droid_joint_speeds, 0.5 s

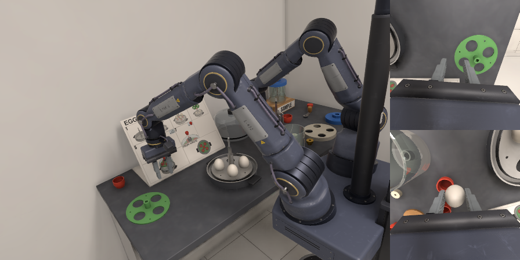R joints -63 46 -55 105 22 52 21, 421 -75 96, 0 -1 -100, 34 94 -1, 42. L joints 3 23 -22 87 -11 63 -27, 462 400 142, 0 0 -100, 15 99 0, 36. Torso joints 516. Camera -281 753 688, 74 -51 -44, -62 -77 -15

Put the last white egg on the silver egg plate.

[-0.15, 0.38, 0.15, -0.51, 0.18, 0.26, 0.40, 0.66, 0.00, 0.00, 0.00, 0.00, 0.00, 0.00, 0.00, 0.67, -0.001]
